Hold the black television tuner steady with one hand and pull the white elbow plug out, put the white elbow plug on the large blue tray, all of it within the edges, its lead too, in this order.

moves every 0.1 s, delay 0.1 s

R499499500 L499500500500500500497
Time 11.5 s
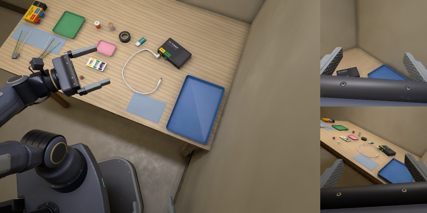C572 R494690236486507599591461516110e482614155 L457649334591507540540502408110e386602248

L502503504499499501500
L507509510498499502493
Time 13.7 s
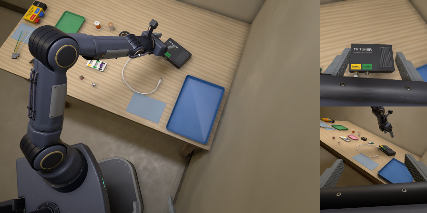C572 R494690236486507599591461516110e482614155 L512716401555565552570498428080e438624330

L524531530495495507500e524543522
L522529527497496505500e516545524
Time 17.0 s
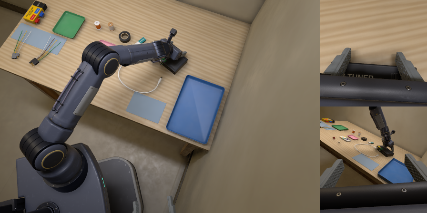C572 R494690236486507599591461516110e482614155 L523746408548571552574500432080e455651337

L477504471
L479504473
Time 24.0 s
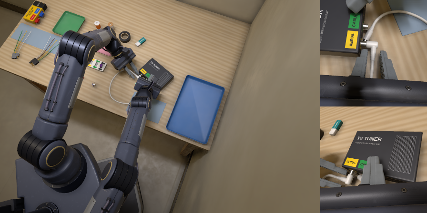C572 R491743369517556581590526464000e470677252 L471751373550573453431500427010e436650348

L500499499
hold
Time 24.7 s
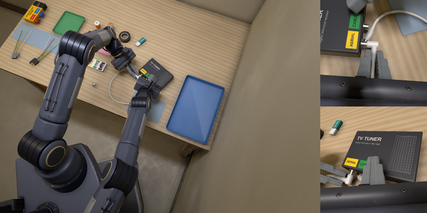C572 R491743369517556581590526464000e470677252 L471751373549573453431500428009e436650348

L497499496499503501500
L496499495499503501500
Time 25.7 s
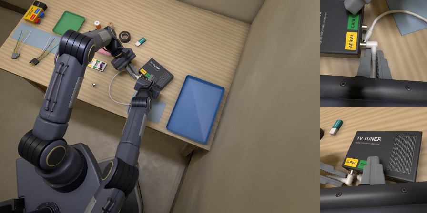C572 R491743369516556581590526464000e470676252 L470750372549574453430501429009e436649347

L490500491
hold
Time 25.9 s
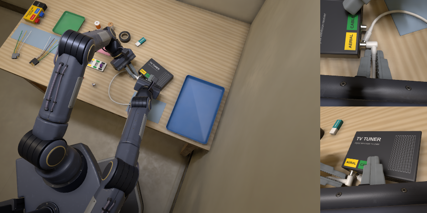C572 R491743369516556581590526464000e470676252 L470750372549574453430501429009e436649347

hold
hold
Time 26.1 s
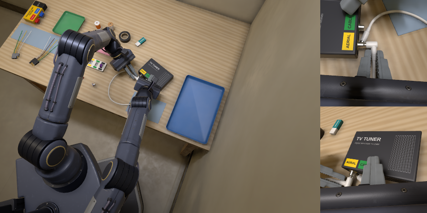C572 R491743369517556581590526464000e470677252 L468750370547573451428499430009e436649347

hold
L501500500
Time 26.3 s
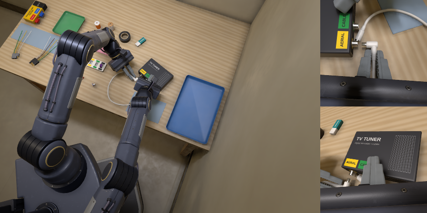C572 R491743369517556581590526464000e470677252 L467750370546573450428499431009e436649347

R499520496
L502500500
L503501501
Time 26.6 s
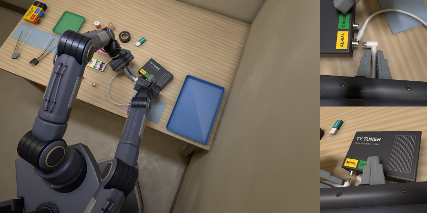C572 R491743369517556581590526464000e470676252 L468750370546573450428499431009e436649347

hold
hold
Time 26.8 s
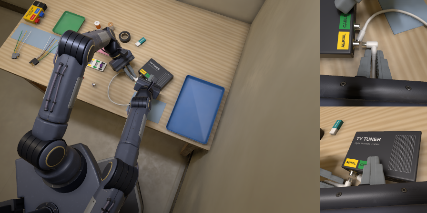C572 R491743369517556581590526464000e470676252 L468751370546573450428499431009e436650347

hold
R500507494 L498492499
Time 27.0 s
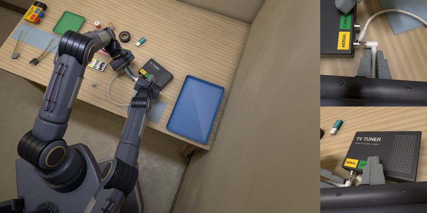C572 R491743369517556581590526464000e470676252 L468751370546573450428499431009e436650347

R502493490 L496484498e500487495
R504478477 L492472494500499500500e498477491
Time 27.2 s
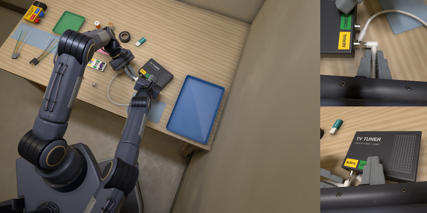C572 R492743368516558580590525463000e471673252 L468748371546573450428498431010e436647346

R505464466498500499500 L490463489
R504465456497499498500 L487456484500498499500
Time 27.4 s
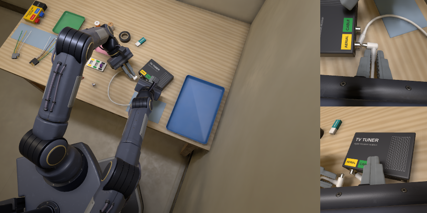C572 R493734360517559579590524463000e471660249 L465739368547573451429499430000e435640344

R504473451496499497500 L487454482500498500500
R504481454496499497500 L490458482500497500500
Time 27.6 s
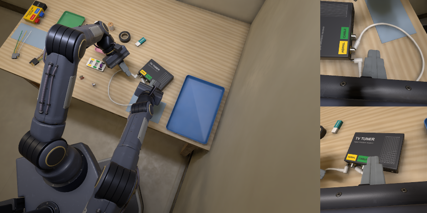C572 R495729350518561578590521463000e470647245 L463729364548573452430499428000e432631339

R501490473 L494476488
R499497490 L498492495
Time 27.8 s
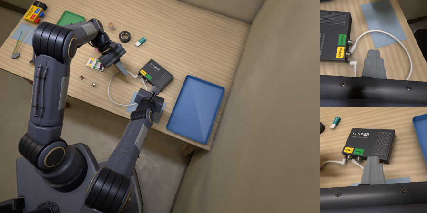C572 R495727345518561577591520463000e469641242 L462725362549573453431499427000e429626335

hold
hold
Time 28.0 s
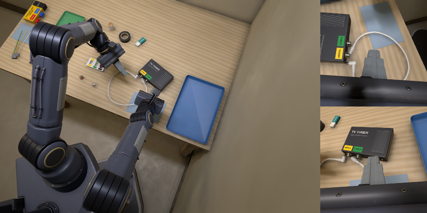C572 R495728346518562577591520463000e469641242 L462726363549573453431499428000e430626336

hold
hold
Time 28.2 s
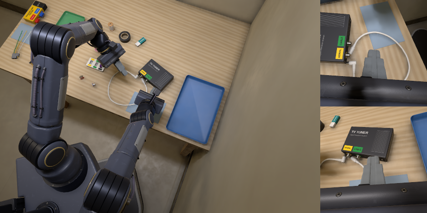C572 R495728345518562577591520463000e469641242 L462725363549573452431499428000e430626336

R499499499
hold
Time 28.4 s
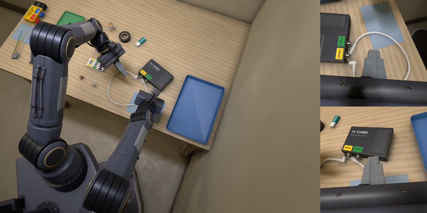C572 R495728345518562577591520463000e469641242 L462725363549573452431499428000e430626336

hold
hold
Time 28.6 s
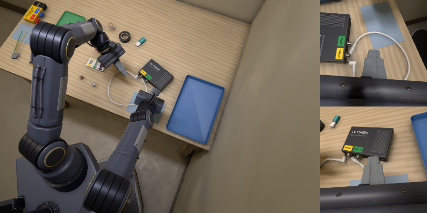C572 R495728346518562577591520463000e469641242 L462725363549573452431499428000e430626336

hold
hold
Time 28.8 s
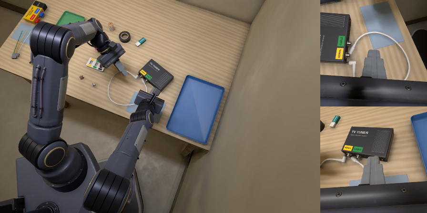C572 R495728346518562577591520463000e469641242 L462725363549573452431499428000e430626336

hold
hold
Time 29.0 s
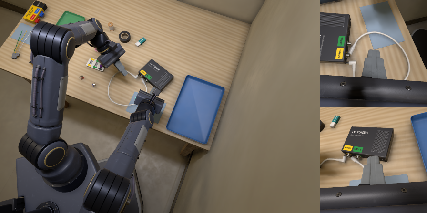C572 R495728346518562577591520463000e469641242 L462726363549573452431499428000e430626336

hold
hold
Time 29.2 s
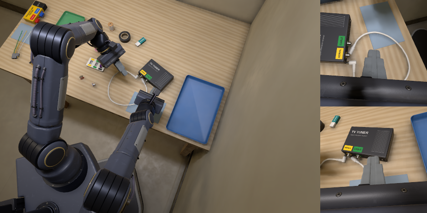C572 R495728346518562577591520463000e469641242 L462726363549573452431499428000e430626336

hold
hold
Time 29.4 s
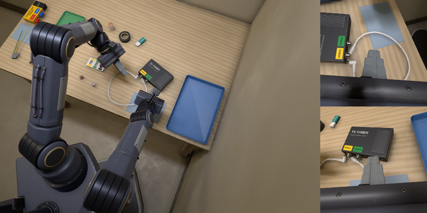C572 R495728346518562577591520463000e469641242 L462726363549573452431499428000e430626336

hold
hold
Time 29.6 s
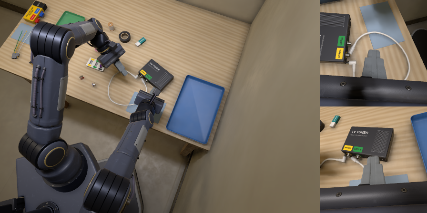C572 R495728346518562577591520463000e469641242 L462726363549573452431499428000e430626336

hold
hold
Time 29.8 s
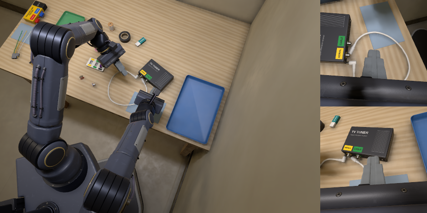C572 R495728346518562577591520463000e469641242 L462726363549573452431499428000e430626336

hold
R500497488500500499540 L500503505500499500523
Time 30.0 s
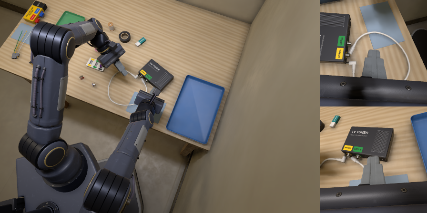C572 R495728346518562577591520463000e469641242 L462726363549573452431499428000e430626336

R500494477499500499540 L501509511500498500500
R500490465498499498540 L502516517501497500500
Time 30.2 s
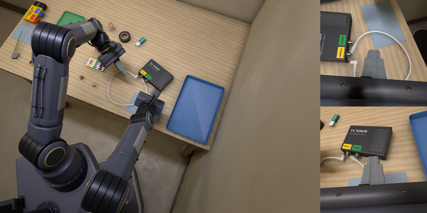C572 R495727341518562576591519463000e467637241 L462727365549573453432499427003e430628337

R500489455496499497540 L504522520501496499500
R500488446496499496540 L505528520501495499500
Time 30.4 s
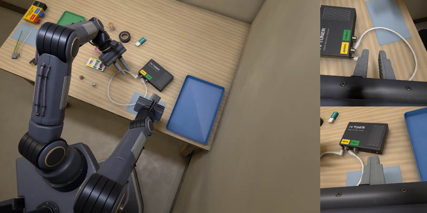C572 R495724330519564574592515463016e465630238 L463733371551573455434499424023e431633340

R499488443496498496540 L506532516501495499500
R500487441495498496537 L507532510
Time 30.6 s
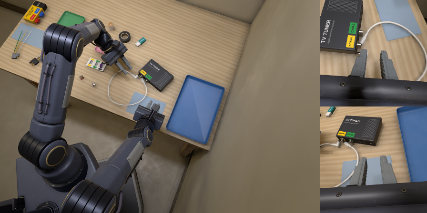C572 R495722321520565573592512464038e461623233 L464739373553573457436500423023e432639344

R501488443495499496500 L506529504
R500487442495499496500 L505524500
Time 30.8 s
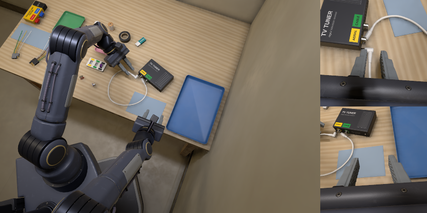C572 R496720309521567571593509464060e459617227 L466745374553573457437500422023e433644346

R500488443496499496500 L504519498
R500488446496499497500 L503513497
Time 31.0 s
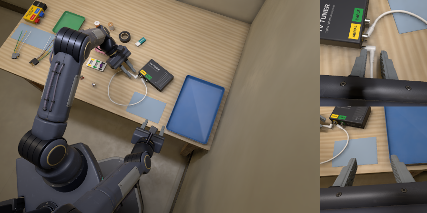C572 R496717297523568570593505465060e457612221 L467749374553573457437500422023e434647347

R500490451496499497500 L502510497500499500477
R500492463497499498500
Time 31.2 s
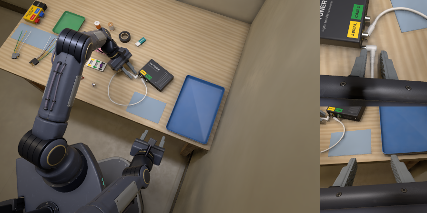C572 R496715287524569568594502465060e456608215 L468752374553573457437500422023e434649348

R500494474498499498500
R500497487e504496489 L499499499
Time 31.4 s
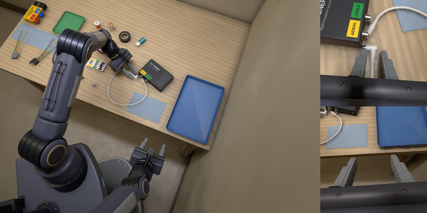C572 R496714282524570567594500466060e455605211 L468752374553573458438500422023e434649348

R499499495e504499494
Re503500498
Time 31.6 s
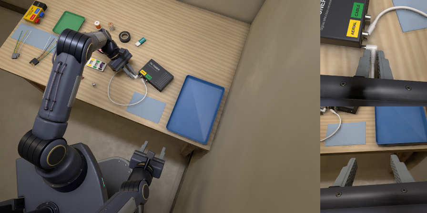C572 R496714281524570567594500466060e456605210 L468752374554573458438500422009e434649348

hold
hold
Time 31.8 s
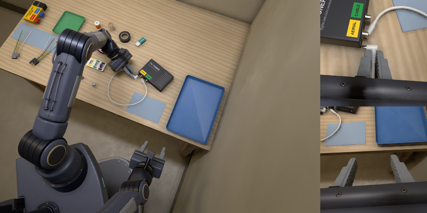C572 R496714281524570567594500466060e456605210 L468752374553573458438500422009e434649348

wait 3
L498499498
R500500499 L497498497
hold
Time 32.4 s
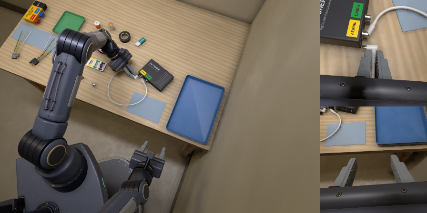C572 R496714281524570567594500466060e456605210 L467752373553573458438500422009e434649348

hold
hold
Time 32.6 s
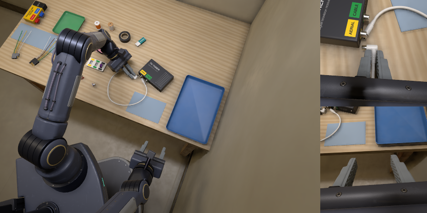C572 R496714281524570567594500466060e456605210 L467752373553573458438500422009e434648348

hold
L498491498
L495482497
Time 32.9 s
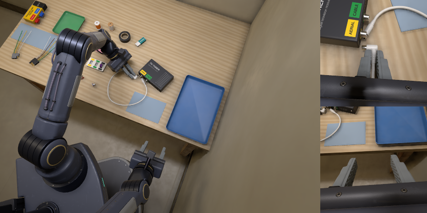C572 R496714281524570567594500466060e456605210 L467751373553573458438500422009e434648348

L492472493
L490465488500499500500
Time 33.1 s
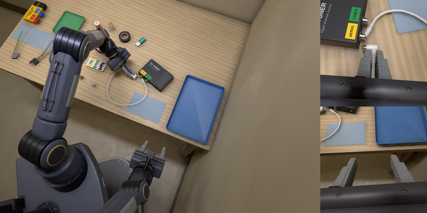C572 R496714281524570567594500466060e456605210 L465746372554573458438500422009e433643346

L488458483500497500500
L487454479500496500500
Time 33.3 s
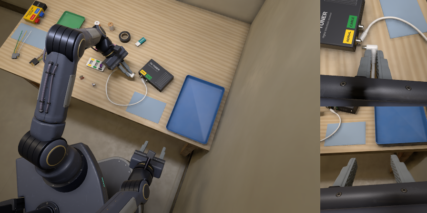C572 R496714281524570567594500466060e456605210 L463737369554573459440501420009e430635342

L488453475499496500500
L489454474499495500500
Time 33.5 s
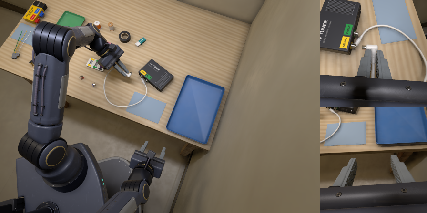C572 R496714281524570567594500466060e456605210 L460728364556573461442501418009e427625336

L490454472499494500500
L492455472500494500500
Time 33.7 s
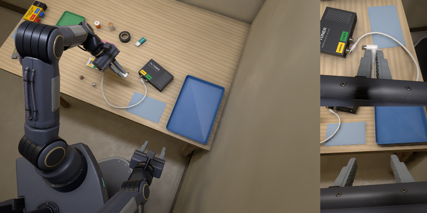C572 R496714281524570567594500466060e456605210 L459719359557573463446500416009e422617329

L494453472500493500500
L496453473499493500500
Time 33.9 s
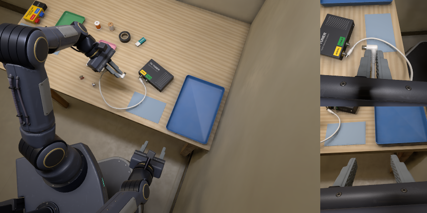C572 R496714281524570567594500466060e457605210 L457709353559573467450501413009e416609320

L499451474499492500500
L503451476500492500500
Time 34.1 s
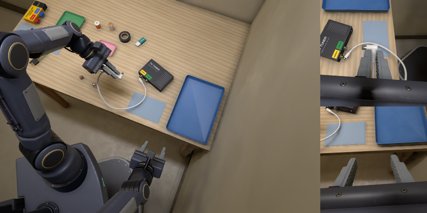C572 R496714281524570567594500466060e457605210 L457697347561573471457500410009e408603310

L508451481500491500500
L513451486500491500500
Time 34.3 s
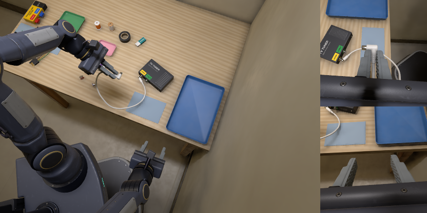C572 R496714281524570567594500466060e457605210 L459690344563573474461500408009e398599301

L519451491499491500500
L525451496499491500500
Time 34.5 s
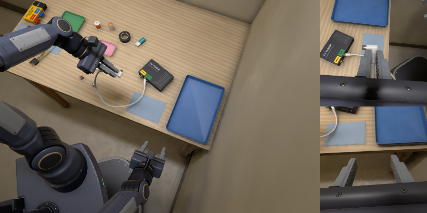C572 R496714281524570567594500466060e457605210 L462680342564574478467500405009e391599295

L530453500500491499500
L533456504500490499500
